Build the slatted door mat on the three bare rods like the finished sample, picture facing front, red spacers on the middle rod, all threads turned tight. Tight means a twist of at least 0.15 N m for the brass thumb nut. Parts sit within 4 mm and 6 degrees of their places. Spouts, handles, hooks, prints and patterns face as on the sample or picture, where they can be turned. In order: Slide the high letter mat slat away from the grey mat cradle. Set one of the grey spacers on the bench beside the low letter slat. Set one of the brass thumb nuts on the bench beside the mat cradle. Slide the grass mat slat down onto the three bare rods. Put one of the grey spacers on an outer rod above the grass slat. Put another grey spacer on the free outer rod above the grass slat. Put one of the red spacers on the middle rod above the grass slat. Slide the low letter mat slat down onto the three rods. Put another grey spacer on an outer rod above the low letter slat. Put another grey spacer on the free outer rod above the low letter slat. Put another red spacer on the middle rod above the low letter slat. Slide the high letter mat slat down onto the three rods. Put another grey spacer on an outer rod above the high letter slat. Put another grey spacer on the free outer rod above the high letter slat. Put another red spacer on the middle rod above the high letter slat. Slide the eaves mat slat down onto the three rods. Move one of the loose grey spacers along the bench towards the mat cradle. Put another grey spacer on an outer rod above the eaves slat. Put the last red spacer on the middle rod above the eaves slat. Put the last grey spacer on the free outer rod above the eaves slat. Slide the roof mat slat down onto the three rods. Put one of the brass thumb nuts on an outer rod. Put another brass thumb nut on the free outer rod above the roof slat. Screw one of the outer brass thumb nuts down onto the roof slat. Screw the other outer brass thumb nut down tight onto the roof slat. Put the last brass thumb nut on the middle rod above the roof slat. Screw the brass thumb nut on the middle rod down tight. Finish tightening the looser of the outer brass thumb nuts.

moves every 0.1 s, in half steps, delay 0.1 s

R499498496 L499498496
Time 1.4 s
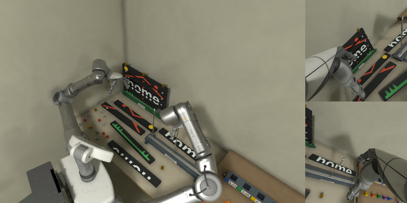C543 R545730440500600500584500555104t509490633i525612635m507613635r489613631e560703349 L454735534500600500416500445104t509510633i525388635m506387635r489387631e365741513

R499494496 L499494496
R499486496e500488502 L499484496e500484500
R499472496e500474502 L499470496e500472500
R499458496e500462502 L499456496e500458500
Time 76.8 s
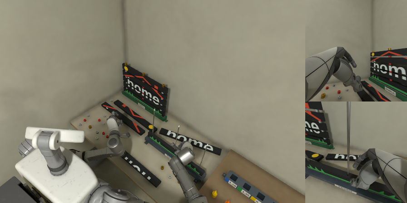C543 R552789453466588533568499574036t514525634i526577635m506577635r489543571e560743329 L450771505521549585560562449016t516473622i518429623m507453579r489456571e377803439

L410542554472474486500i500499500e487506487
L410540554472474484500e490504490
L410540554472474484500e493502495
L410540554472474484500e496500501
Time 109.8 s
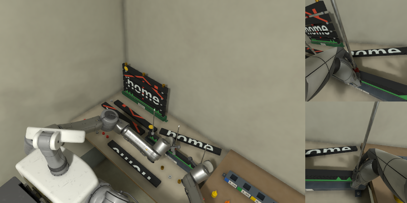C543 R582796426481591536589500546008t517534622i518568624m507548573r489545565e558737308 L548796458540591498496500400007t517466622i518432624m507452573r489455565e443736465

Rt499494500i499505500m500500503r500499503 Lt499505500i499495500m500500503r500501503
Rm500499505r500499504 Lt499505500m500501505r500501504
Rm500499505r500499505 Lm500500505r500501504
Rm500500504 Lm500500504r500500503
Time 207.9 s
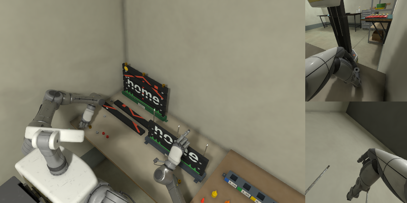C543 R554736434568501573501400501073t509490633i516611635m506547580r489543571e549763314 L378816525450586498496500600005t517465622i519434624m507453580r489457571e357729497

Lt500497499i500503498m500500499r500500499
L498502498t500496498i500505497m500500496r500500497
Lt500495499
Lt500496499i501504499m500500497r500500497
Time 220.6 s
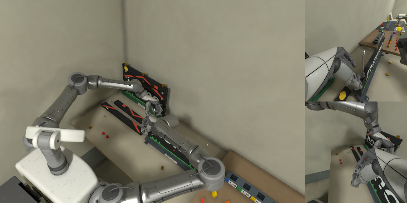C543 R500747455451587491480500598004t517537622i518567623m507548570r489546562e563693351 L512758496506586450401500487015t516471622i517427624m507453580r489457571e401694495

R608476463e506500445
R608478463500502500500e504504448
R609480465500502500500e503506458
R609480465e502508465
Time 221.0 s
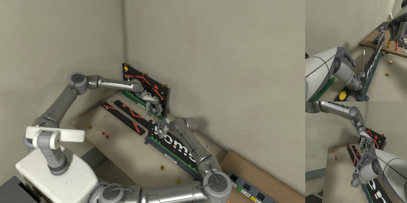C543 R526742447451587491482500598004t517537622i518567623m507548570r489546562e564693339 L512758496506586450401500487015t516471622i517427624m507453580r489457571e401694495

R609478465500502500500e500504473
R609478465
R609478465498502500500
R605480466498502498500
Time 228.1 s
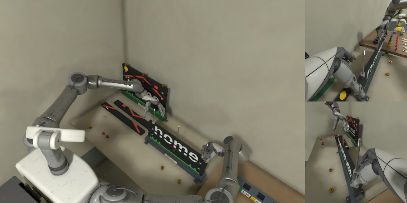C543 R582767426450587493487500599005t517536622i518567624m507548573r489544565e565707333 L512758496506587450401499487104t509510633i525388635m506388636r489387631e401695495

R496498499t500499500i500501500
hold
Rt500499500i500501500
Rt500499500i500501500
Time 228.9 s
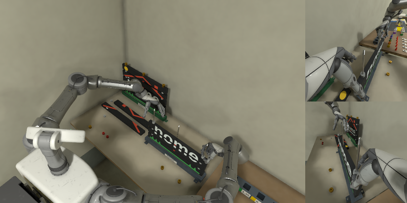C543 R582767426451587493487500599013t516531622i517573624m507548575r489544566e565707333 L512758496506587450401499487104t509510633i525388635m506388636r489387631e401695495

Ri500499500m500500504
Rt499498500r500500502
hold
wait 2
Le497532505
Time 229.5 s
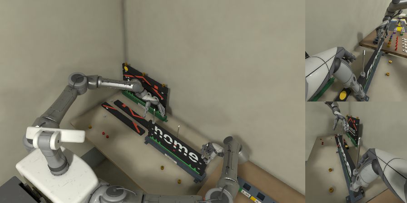C543 R582767426451587493487500599016t516528622i517573624m507547580r489543571e565707333 L512758496506587450401499487104t509510633i525388635m506388636r489387631e401695495

Le490562510
Le490578510
Rr500500501 Le494586508
Le498588500
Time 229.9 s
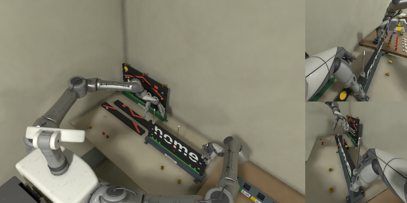C543 R582767426451587493487500599016t516528622i517573624m507547580r489543571e565707333 L512758496506587450401499487104t509510633i525388635m506388636r489387631e398708497

L497498497e503588495
Rt500501500 Le512590489
Le519588483
Le526584478
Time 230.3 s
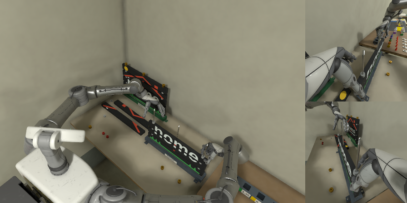C543 R582767426451587493487500599016t516528622i517573624m507547580r489543572e565707333 L512757496506587450401500487104t509510633i525388635m506388636r489387631e399726495

Lr500501500e533580472
R500490500 L487506507502498500500t501496501i500503501m501504500r500504500e518562479
R508478500 L473514518505492503500t501493501i500507501m501507500r500507500e490536492
R515458503 L453524535510486506500t501491500i500510500m500510499r500510500
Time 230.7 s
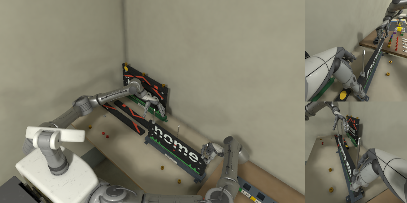C543 R583766426450587494487500599016t516528622i517573624m507547580r489543572e565706333 L509759498507587452401499484099t509506634i525391636m507391636r489391631e400739492

R519442504 L435534550514482507500t502490500i500510500m500510500r500510500
R517424502 L423542559516478507500t502490500i500509499m500511500r500511500
R511410502500502500500 L420546561516476509500t502490500i500509500m500511500r500511500
R504398499 L420548561516476509500t502490500i500510500m500510500r500505500
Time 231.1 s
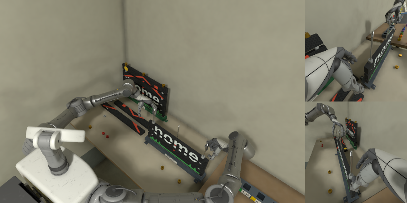C543 R587754427450587494487500599016t516528622i517573624m507547580r489543572e565702335 L497767508509592461404497471076t511495634i525403636m507403636r489403631e385743494

R499390496500502500500e494458508 L420548561516476509500t500494500i500502500m500501500r500505500
R489398488500502500500e493458495 L420546561516476509500t501482499i500509500m500504500r500504500
R474412477500504500500e492460473 L420546561519476510500t500499500i500501500m500502500
R457436456 L422548561519476510500t500495500i500504500m500504500
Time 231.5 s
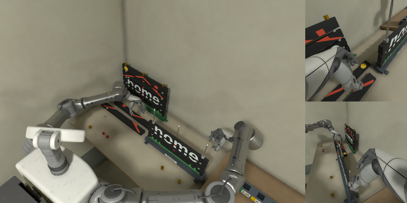C543 R585731424451587495490500600016t516528622i517573624m507547580r489543572e564693331 L479778524508597476412495452052t514480634i525413636m507411635r489410631e370746494

R441456438500502500500 L421550559518476508500t499507500i500498500m500501500
R431472430500502500500 L419552560516476509500
R423484433 L419552560517476511500
R419500461500502502500 L425552558517476511500
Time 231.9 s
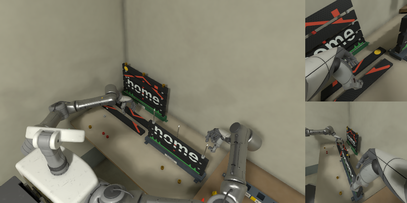C543 R574724413451587496492500600016t516528622i517573624m507547580r489543572e559687312 L464788536505599487421496439058t513486634i525411636m507412635r489411631e359750491

R419516494500504502500 L429552555516478509500
R419532525 L442542544514482507500
R418542545498502502500 L460530530511488504500
R416546554500502502500e511506528 L477516516507494503500
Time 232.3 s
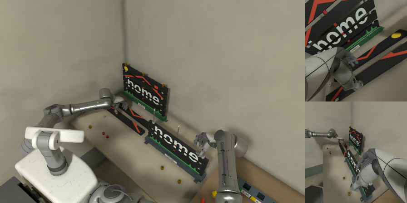C543 R557729413451587497494500600016t516529622i517573624m507547580r489543572e558687308 L451798547501600498431499427059t512487634i525411636m507412635r489411631e353754488

R414546557502504500500
R416544556
R415546558500504500500
R415548558
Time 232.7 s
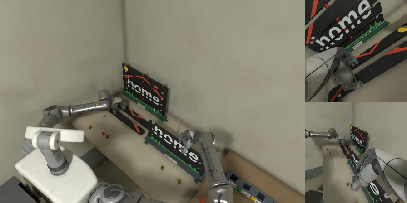C543 R540738425450587497495500600016t516529622i517573624m507547580r489543572e560689315 L449799548500600500432500426059t512487634i525411636m507412635r489411631e353754488

R415548558502504500500
R417548558e515518566
R417546558502504500500e513518575
R415546558e511520582
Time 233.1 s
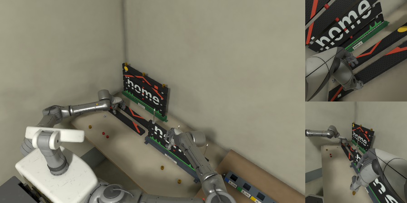C543 R523749438450587498497501600016t516529622i517573624m507547580r489543572e563693328 L449799548500600500432500426059t512487634i525411636m507412635r489411631e353754488

R415548558502504500500
R417548558
R417548558502504500500
R417548558502504500500
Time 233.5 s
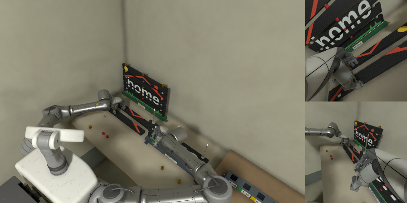C543 R506759450450587499499501600016t516529622i517573624m507547580r489543572e564700346 L449799548500600500432500426059t512487634i525411636m507412635r489411631e353754488

R417548558502504500500
R417550558502504500500
R417550558502504500500
R419550558502504500500
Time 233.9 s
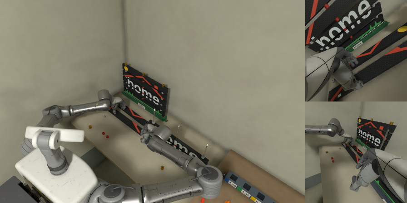C543 R488769462450587500501501600016t516529622i517573624m507547580r489543572e561715365 L449799548500600500432500426059t512487634i525411636m507412635r489411631e353754488

R419548558502504500500
R419548560502504500500e454572584
R417548560502506500500e445568584
R417550560
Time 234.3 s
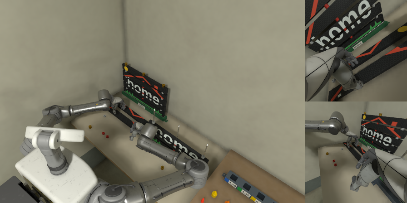C543 R471779475450587501503501600016t516529622i517573624m507547580r489543572e552730382 L449799548500600500432500426059t512487634i525411636m507412635r489411631e353754488

R419550558502504500500 L500498498
R419548558502504500500
R419548558502504500500
R419548558502504500500e418552564
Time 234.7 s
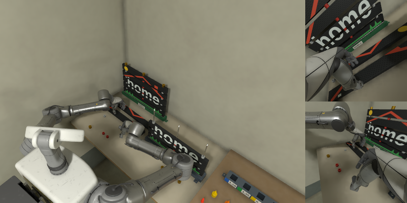C543 R454789487450587502505501600016t516529622i517573624m507547580r489543572e537742397 L449799548500600500432500426059t512487634i525411636m507412635r489411631e353754488

R421550557502506500500e415546558
R423548557
R426544552
R440536542502504498500
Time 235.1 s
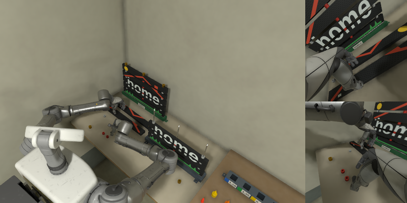C543 R437799499450586503507501600016t516529622i517573624m507547580r489543572e520750408 L449799548500600500432500426059t512487634i525411636m507412635r489411631e353754488

R460526530
R479514515
L502496498
hold
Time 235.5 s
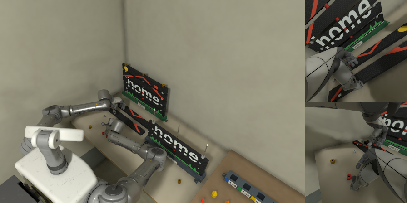C543 R429804505451587504509501600016t516529622i517573624m507547580r489543572e513754411 L449799548500600500432500426059t512487634i525411636m507412635r489411631e353754488

hold
hold
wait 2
R503500497 L503498495
hold
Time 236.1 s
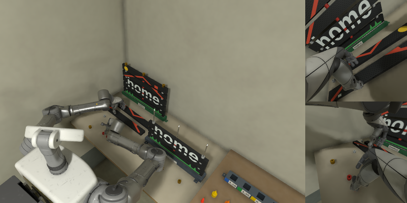C543 R430804505451587504509500600016t516529622i517573624m507547580r489543572e513754411 L449799548500600500432500426059t512487634i525411636m507412635r489411631e353754488

hold
hold
R497506497
R491516498
R485526497500500502500
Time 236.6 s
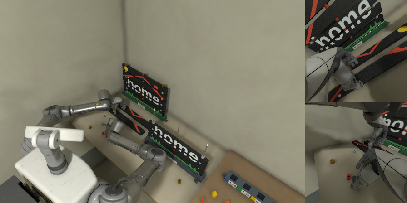C543 R429805505451587504509500600016t516529622i517573624m507547580r489543572e512755411 L449799548500600500432500426059t512487634i525411636m507412635r489411631e353754488

R483532498e478520501
R481534498e476520501
R483534498502500500500e476522501
R485528497
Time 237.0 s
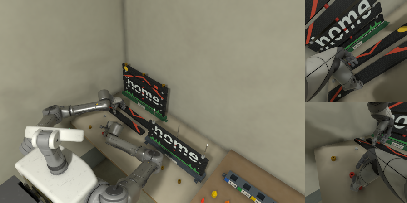C543 R426812505450586504509501600016t516529622i517573624m507547580r489543572e507760411 L449799548500600500432500426059t512487634i525411636m507412635r489411631e353754488

R489518498t500502500i500498500
R494508499t501505500i501495500
R497504497i501495500
Rt501505500i501495500
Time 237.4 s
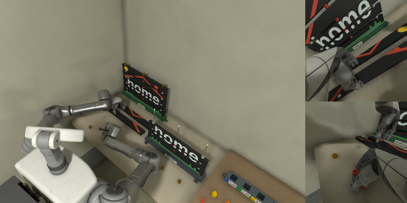C543 R424816505450587505509500600010t517532622i518569624m507547580r489543572e505762411 L449799548500600500432500426059t512487634i525411636m507412635r489411631e353754488

Rt501504500i500495500
R500500498t501504500i500495500
Rt500501500i500499499
Rt500503499i500497498m500500499r500500498
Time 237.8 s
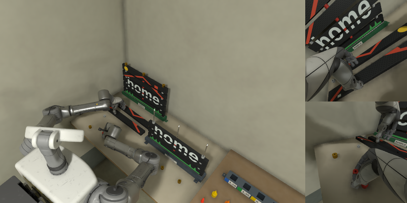C543 R424816505450587505509500600006t517535622i518566624m507547580r489543572e505762411 L449799548500600500432500426059t512487634i525411636m507412635r489411631e353754488

Rt500505499i500496498m500500496r500500497
Rt500505499r500500497
R500500498t500504499i501495499m500500497r500500497
Rt500504499m500500497r500500497
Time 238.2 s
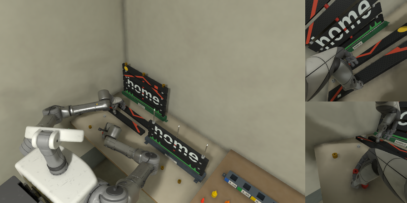C543 R423816505450587505509500600005t517536622i518566623m507547576r489543569e505762411 L449799548500600500432500426059t512487634i525411636m507412635r489411631e353754488

Rt500504499m500500497r500500497
R500498498t500504499m500500497r500500497
R501490496t500504499m500500497r500501497 L500506498
R503478495 L500516498500498500500
